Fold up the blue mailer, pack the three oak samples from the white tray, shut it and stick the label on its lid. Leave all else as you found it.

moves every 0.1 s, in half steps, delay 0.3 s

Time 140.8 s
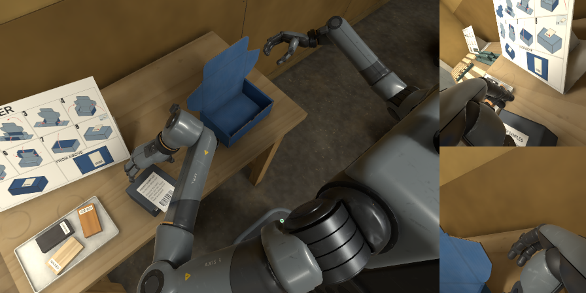C561 R564681449432550447438498578052t517512624i527581625m506581625r484582621e655658378 L461687333500600500595500532096t516513622i529394623m506393625r482393621e490637251

L391502426499482502500e496476482
L391510428500482503500e494480491
L393522429500482503500
L395532431500482500500
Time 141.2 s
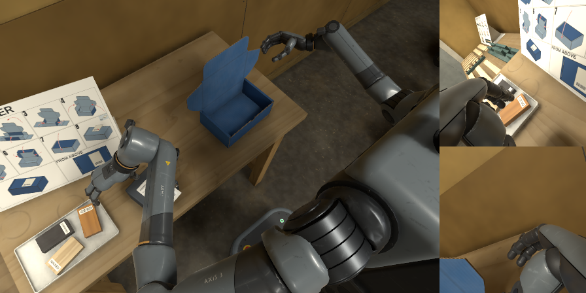C561 R562682453423541451446500584052t517512624i527581625m506581625r484582621e652660376 L437688317501600500590499544096t516513622i529394623m506393625r482393621e489630243

L395538431500482500500
L393540432500482503500
L403538437500484503500
L443524463499490502500
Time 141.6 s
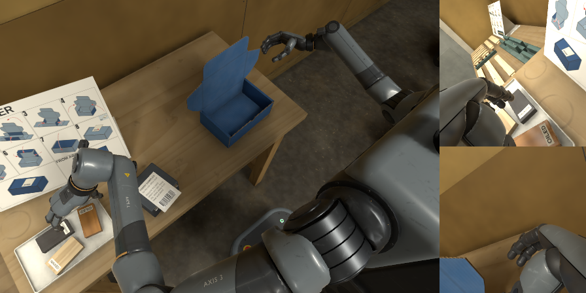C561 R562682453423541451446500584052t517512624i527581625m506581625r484582621e653660376 L414692301501600500583499556096t516513622i529394623m506393625r482393621e488628243

L481508489
R500500500
hold
R500500500
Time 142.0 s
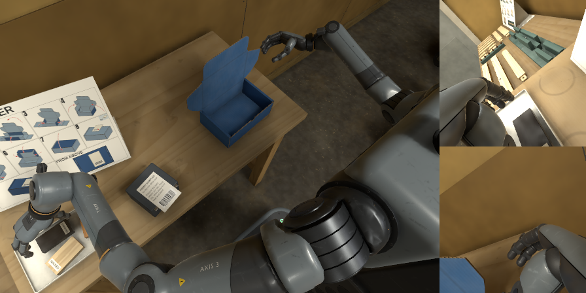C561 R562682453423541451446500584052t517512624i527581625m506581625r484582621e653660376 L395699288501600500576499565096t516513622i529394623m506393625r482393621e486631252

hold
L497502500
L499502502
hold
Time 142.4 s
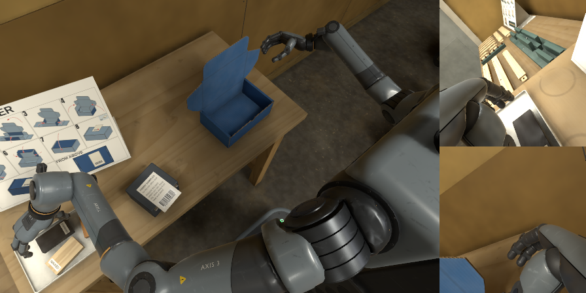C561 R562682453423541451446500584052t517512624i527581625m506581625r484582621e652660376 L395699289500600500576500565096t516513622i529394623m506393625r482393621e486631252

hold
hold
hold
hold
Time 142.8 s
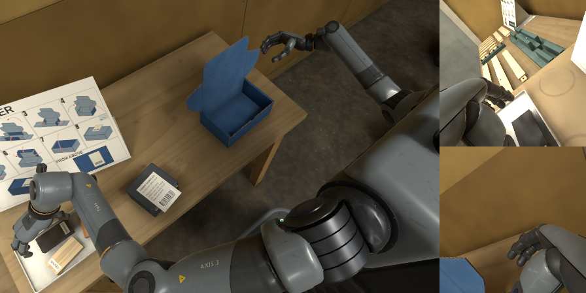C561 R562682453423541451446500584052t517512624i527581625m506581625r484582621e652660376 L395699289500600500576500565096t516513622i529394623m506393625r482393621e486631253

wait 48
L500520500
L497538500
L496548502
L496546502
L499546502e502512524
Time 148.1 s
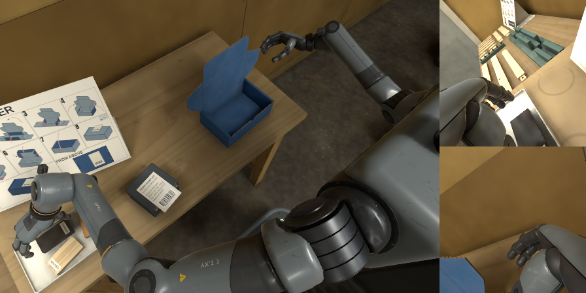C561 R562682453423541451446500584052t517512624i527581625m506581625r484582621e652660376 L395702289501600500576500565096t516513622i529394623m506393625r482393621e486632253

L499542502
L498526499
hold
hold
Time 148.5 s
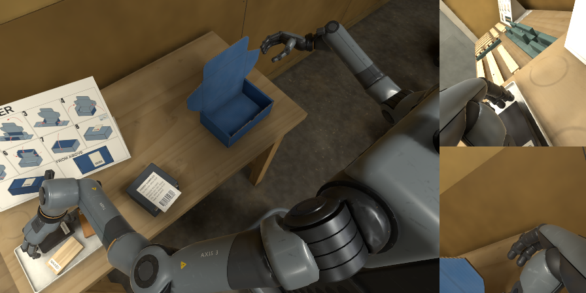C561 R562682453423541451446500584052t517512624i527581625m506581625r484582621e652660376 L394712289501600500576500565096t516513622i529394623m506393625r482393621e487635259

Lt500498501i500502501m500503500r500503500
Lm500504500
L500500500500498500500t500496502
Lt500498501m500501500r500503500
L500502500t500491502i500505501m500503500r501506500
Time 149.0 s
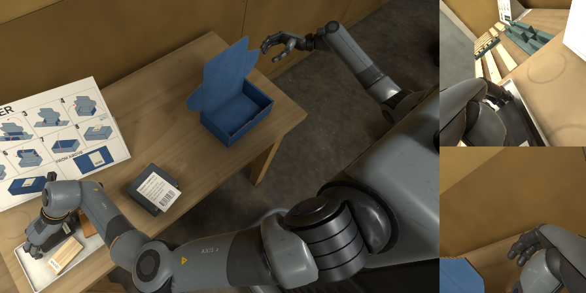C561 R562682453423541451446500584052t517512624i527581625m506581625r484582621e652660376 L394714289500600500576500565096t516512622i529394624m506393625r482394621e487636261

Lt501483504i499510503m500506501
Lt501480504i499511503m500507501
Lt501478504i499512503r500504501
Lt501467503i499519504m500509500r500506501
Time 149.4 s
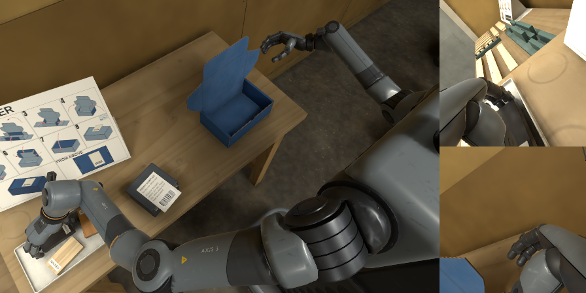C561 R562682453423541451446500584052t517512624i527581625m506581625r484582621e652660376 L394714289500600500576500565096t516510623i529397624m506396625r483399621e487636262

Lt501464502i499521504m500510500r500507501
Lt501464502i498522504m500510500
Lt502461502i498524504m500511501
Li498524504
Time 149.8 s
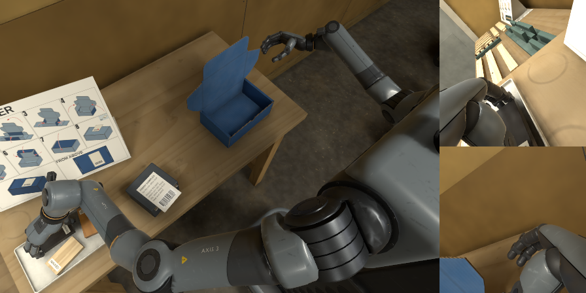C561 R562682453423541451446500584052t517512624i527581625m506581625r484582621e652660376 L394714289500600500576500565091t516506624i529397625m506399625r483399621e487636262

Lt502460501m500511500
Li498523504
L501488498
L501458498
L500434500
L502426501
L503442500
L500470500
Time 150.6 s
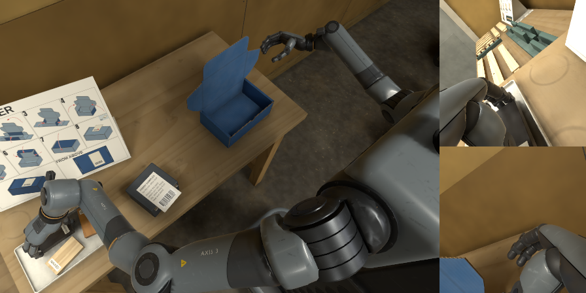C561 R562683453423541451446501584052t517512624i527581625m506581625r484582621e652660376 L394711289500600500576500565091t516506624i529398625m506399625r483399621e487635259

hold
hold
L542486528500522500500e506486455
L586472555500544500500e514472419
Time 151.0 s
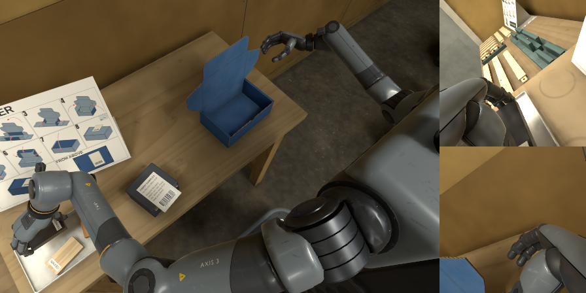C561 R562682453423541451446500584052t517512624i527581625m506581625r484582621e652660376 L394699289500600500576500565091t516506624i529398625m506399625r483399621e486631254

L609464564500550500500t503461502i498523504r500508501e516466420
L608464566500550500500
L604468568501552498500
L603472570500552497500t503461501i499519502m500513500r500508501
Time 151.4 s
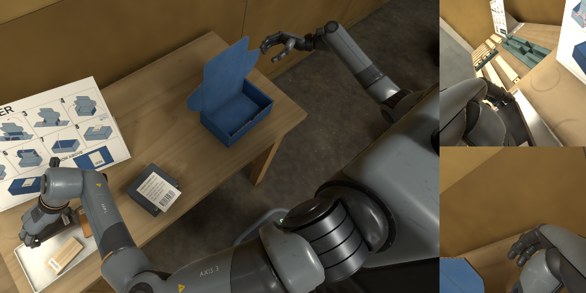C561 R561683453423541451446501584052t517512624i527581625m506581625r484582621e652660376 L402697295500600500585500553091t516506624i529398625m506399625r483399621e487628245

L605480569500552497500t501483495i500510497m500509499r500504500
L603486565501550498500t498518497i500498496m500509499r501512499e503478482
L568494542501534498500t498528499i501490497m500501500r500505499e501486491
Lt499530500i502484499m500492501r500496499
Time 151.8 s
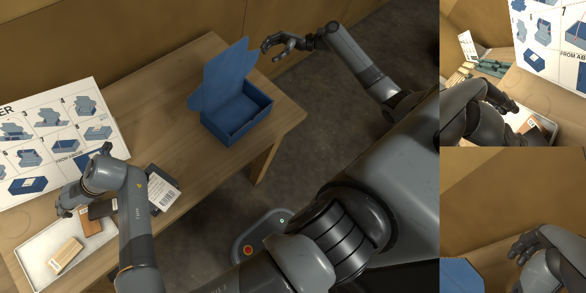C561 R562682453423541451446500584052t517512624i527581625m506581625r484582621e652660376 L425689310499600500598501518038t518470626i526420629m506410625r483407622e490622234

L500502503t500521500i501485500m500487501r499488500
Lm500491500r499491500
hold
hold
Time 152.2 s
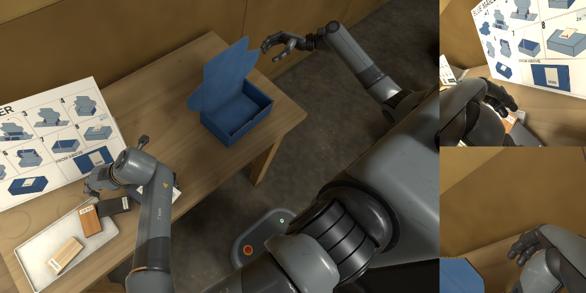C561 R562682453423541451446500584052t517512624i527581625m506581625r484582621e652660376 L439687319500600500600500494061t517491624i527414625m506413625r484413621e491619232

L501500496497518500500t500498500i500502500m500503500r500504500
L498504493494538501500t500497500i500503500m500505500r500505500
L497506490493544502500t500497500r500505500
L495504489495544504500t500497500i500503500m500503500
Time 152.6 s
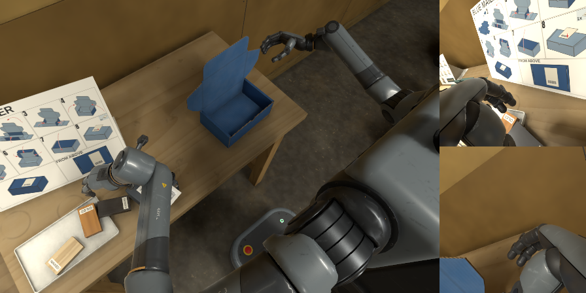C561 R562682453423541451446500584052t517512624i527581625m506581625r484582621e652660376 L439688319500600500600500494082t517503624i528405625m506404625r483404621e490619232

L497504490496544502500t500497500i500503500
L497504490494544501500
L496504492494544501500t500498500i500500499m500501500
L495506489494544501500t500490500i500504500m500504499
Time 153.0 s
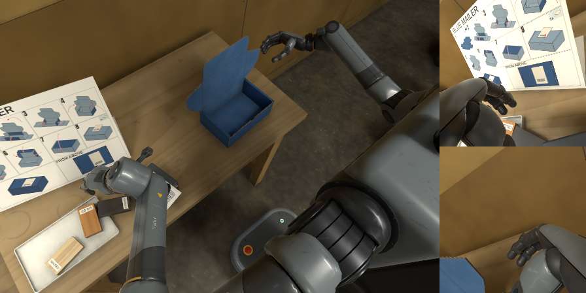C561 R562682453423541451446500584052t517512624i527581625m506581625r484582621e652660376 L438689317498600496593500464074t517499624i528408625m506409625r483409621e491613228

L495504489493544502500t500501500i500499500m500501500
L497504490493544502500t500502499i500499500m500499500
L497504490494544501500i500499500
L497506490494542501500
